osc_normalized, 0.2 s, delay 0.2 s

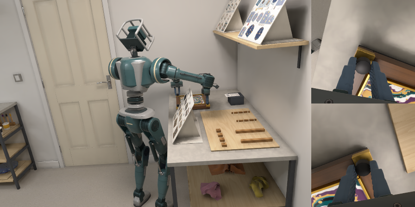R 465 -346 64, 0 0 -100, -92 -40 0, 23. L 581 23 61, 0 0 -100, 66 -75 0, 23. Base. Camera -1311 -1219 770, 74 59 -33, 59 -80 -11

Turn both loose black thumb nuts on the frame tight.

[-0.005, 0.001, -0.004, -0.001, -0.002, -0.664, 0.76, 0.000, 0.000, 0.000, 0.000, 0.000, -0.664, 0.76, 0.000, 0.000, 0.000]
